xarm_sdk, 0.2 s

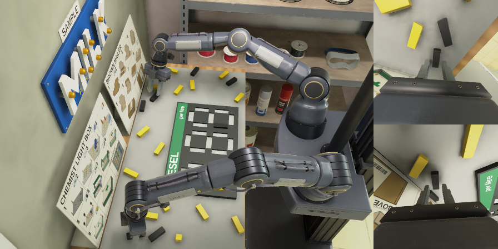R 710 -243 931, 14 31 -94, -92 40 0, 32. L 664 393 931, 13 5 -99, -34 94 0, 32. Base. Camera 452 813 2008, 7 -63 -77, -99 -11 1
right.set_servo_cartesian([709.9, -242.9, 930.8, 180.0, 20.0, -113.7])
right.set_gripper_position(246)
left.set_servo_cartesian([663.8, 393.4, 930.9, 179.9, 8.1, -160.0])
left.set_gripper_position(246)
base.move(0.0, 0.0, 0.0)

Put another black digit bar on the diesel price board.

right.set_servo_cartesian([710.2, -242.0, 922.0, 179.9, 20.0, -115.2])
left.set_servo_cartesian([664.9, 394.6, 921.1, 179.9, 8.1, -160.5])
base.move(0.1, 0.0, 0.0)
